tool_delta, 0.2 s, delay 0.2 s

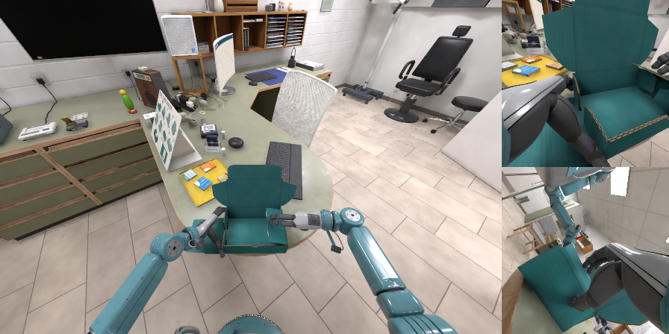R 101 553 286, -71 63 31, -70 -69 -20, 63, tips 13 6 124, 21 85 125, 4 83 125. L -82 609 279, 70 72 -2, -2 -1 -100, 96, tips 13 37 105, 19 -131 106, 4 -130 108. Base. Camera 1376, 0 70 72, 100 0 0

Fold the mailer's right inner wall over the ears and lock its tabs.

R502502503499500500486t502508501i500498500m500499500 L503500502500500500500t503492507i501505503m500502502 B500500500
